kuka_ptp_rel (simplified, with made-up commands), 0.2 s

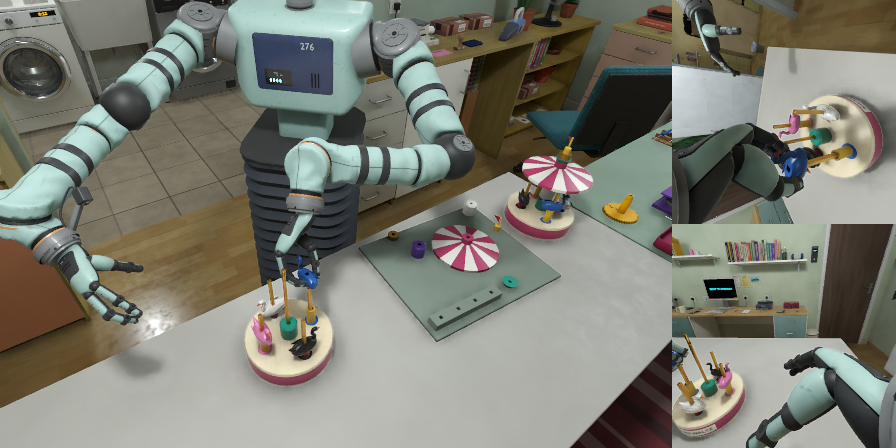R joints 74 24 -38 17 134 -82 1, 646 -121 200, -35 62 -70, 88 47 -2, 81, tips 13 -10 103, 18 89 104, 3 90 105. L joints 57 40 -54 105 60 -100 42, 535 138 173, 27 50 -82, -74 66 16, 19, tips 13 -23 105, 20 -57 106, 6 -53 105. Torso joints 321. Base. Camera 1002 263 711, -75 -12 -65, -18 98 2

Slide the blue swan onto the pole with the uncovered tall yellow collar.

R: PTP_REL {A1 0.09, A2 -0.07, A3 0.04, A4 -0.28, A5 0.04, A6 -0.08, A7 -0.13}
L: PTP_REL {A1 -1.10, A2 0.55, A3 0.38, A4 0.09, A5 -2.38, A6 3.05, A7 -0.63}
L: GRIP(4.2)
